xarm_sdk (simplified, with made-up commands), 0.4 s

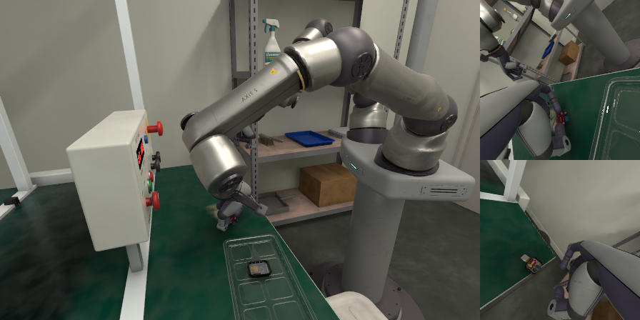R 526 44 73, -6 -3 -100, 72 -69 -2, 13, tips 17 26 114, 25 76 114, 5 36 98, -11 30 88. L 523 402 4, 30 -16 -94, 29 96 -7, 3, tips 17 -32 113, 25 -69 115, 5 -34 91, -11 -29 81. Camera 425 892 348, 13 -93 -35, -99 -13 -3
right.set_servo_cartesian([526.2, 44.5, 72.6, -179.0, 3.7, 46.1])
right.set_gripper_position(106)
right.move_thumb(17.2, 26.4, 113.7)
right.move_index(25.4, 76.3, 114.0)
right.move_middle(5.5, 35.9, 98.3)
right.move_ring(-10.8, 30.2, 88.2)
left.set_servo_cartesian([523.3, 402.2, 4.4, -176.0, 19.4, 164.6])
left.set_gripper_position(25)
left.move_thumb(17.2, -31.7, 113.2)
left.move_index(24.7, -69.0, 114.8)
left.move_middle(5.5, -33.6, 90.9)
left.move_ring(-10.9, -28.8, 80.7)

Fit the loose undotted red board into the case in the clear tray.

right.set_gripper_position(107)
right.move_thumb(17.2, 26.9, 113.9)
right.move_index(25.4, 76.5, 113.7)
right.move_middle(5.5, 36.0, 98.4)
right.move_ring(-10.9, 30.3, 87.7)
left.set_servo_cartesian([523.3, 402.2, 6.9, -176.0, 19.5, 164.6])
left.set_gripper_position(5)
left.move_thumb(17.2, -33.6, 111.7)
left.move_index(24.7, -65.2, 112.3)
left.move_middle(5.5, -32.0, 84.3)
left.move_ring(-10.9, -27.9, 74.1)
